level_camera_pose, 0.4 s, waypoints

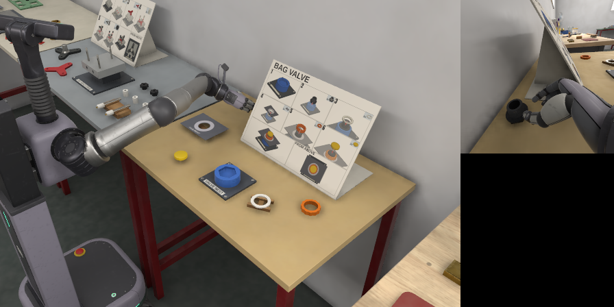R 79 847 1460, 68 57 45, 55 1 -84, 13, tips 13 20 104, 13 55 105, 5 36 62, -8 34 55. Base. Camera 1766, 0 59 81, 100 1 0
R520712615568557545555501416013t500500500i500500500m500500500r500500500 B500500500

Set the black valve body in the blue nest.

R519712615568557545555501416004t500506500i500493500
